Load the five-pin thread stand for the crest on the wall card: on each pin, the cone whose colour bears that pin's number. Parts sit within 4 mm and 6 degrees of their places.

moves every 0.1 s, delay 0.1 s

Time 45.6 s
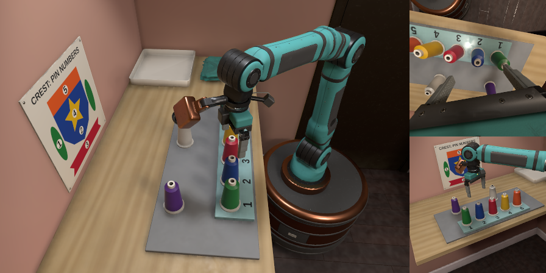C544 R522641394500600500531500405110

hold
hold
hold
hold
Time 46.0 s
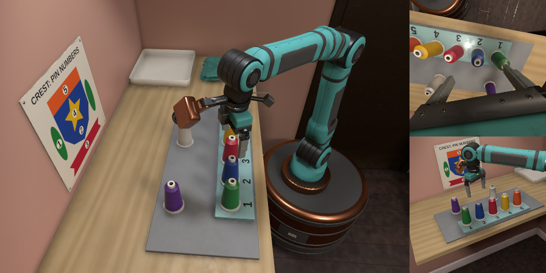C544 R522641394500600500531500405110

done
